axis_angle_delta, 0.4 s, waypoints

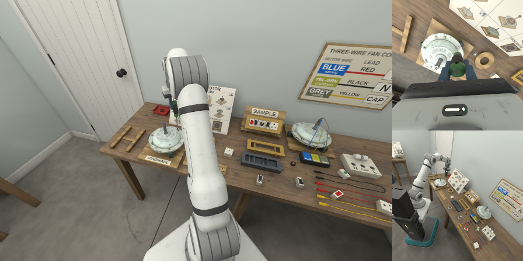R 646 -212 227, 1 0 -100, -23 -97 0, 31. Base. Head -35 43. Camera -8 102 706, 60 -42 -68, -57 -82 0

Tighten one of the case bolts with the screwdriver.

position: -0.2 0.2 -0.1; rotation: -0.01 -0.01 1.00 56.5; gripper: 2.2
base: 0.0 0.0 0.0
